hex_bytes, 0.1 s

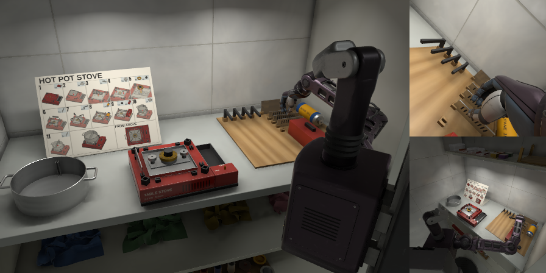R 338 559 1271, -4 100 8, -37 -9 92, 15, tips 13 26 105, 20 53 105, 5 53 105, -9 34 56, -18 32 50. Base. Camera 643, 0 47 88, 100 -1 0

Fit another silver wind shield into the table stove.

7A581580D7ED7F183DD17800800800800800800800800800800800800800800800800800800
